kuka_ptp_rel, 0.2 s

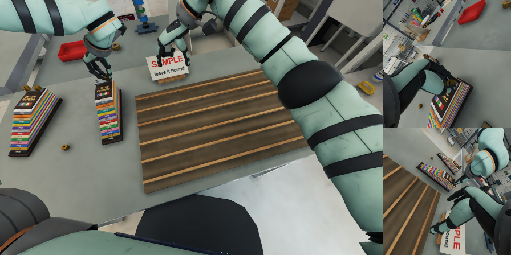R joints 98 11 -39 54 -124 103 107, 544 132 152, 0 0 -100, -16 99 0, 50, tips 13 -3 104, 12 82 105, 5 36 62. L joints 125 72 -123 99 -128 110 -80, 529 385 93, -1 0 -100, 3 -100 0, 9, tips 12 -29 104, 20 -51 105, 5 -52 105. Torso joints 176. Base. Head 9 49. Camera 178 13 424, 48 10 -87, 15 -99 -3

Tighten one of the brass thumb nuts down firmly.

R: PTP_REL {A1 0.01, A2 -0.01, A3 0.00, A4 -0.09, A5 0.02, A6 0.00, A7 -0.07}
R: GRIP(49.7)
L: PTP_REL {A1 1.30, A2 6.94, A3 -0.18, A4 8.75, A5 -5.36, A6 -11.70, A7 -9.27}
L: GRIP(0.0)
L: SET_thumb({thumb_x -0.3, thumb_y 2.5, thumb_z 1.1})
L: SET_middle({middle_x 0.2, middle_y -1.2, middle_z 0.5})
